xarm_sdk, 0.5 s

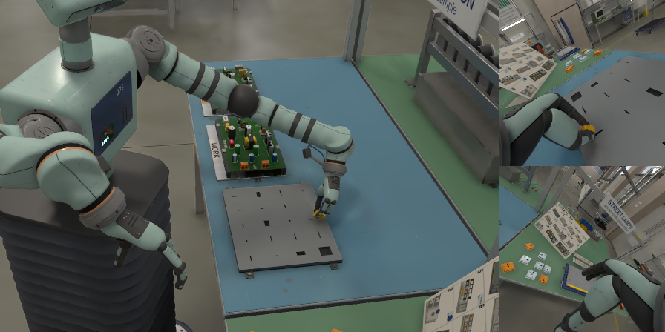R 366 -434 422, 0 0 -100, 100 0 0, 81, tips 13 -10 103, 18 89 104, 3 90 105. L 549 226 26, -28 -13 -95, -43 90 0, 2, tips 13 -27 104, 14 -45 105, 6 -38 52. Base. Camera 635 -942 1040, -19 78 -60, 96 27 4
right.set_servo_cartesian([366.5, -434.2, 422.2, -180.0, 0.0, 90.0])
right.set_gripper_position(850)
right.move_thumb(12.6, -10.3, 103.3)
right.move_index(17.8, 89.0, 104.3)
right.move_middle(3.4, 89.6, 105.3)
left.set_servo_cartesian([548.7, 225.7, 26.3, 179.7, -17.6, -154.7])
left.set_gripper_position(23)
left.move_thumb(13.0, -26.8, 104.2)
left.move_index(13.7, -45.3, 104.9)
left.move_middle(5.8, -37.9, 52.3)
base.move(0.0, 0.0, 0.0)

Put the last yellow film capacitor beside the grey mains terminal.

right.set_servo_cartesian([366.0, -434.8, 422.1, -180.0, -0.1, 90.0])
left.set_servo_cartesian([549.4, 225.8, 28.6, 179.5, -16.0, -154.2])
left.set_gripper_position(0)
left.move_thumb(18.1, -53.7, 92.2)
left.move_index(18.5, -24.0, 93.8)
left.move_middle(5.8, -38.0, 52.3)
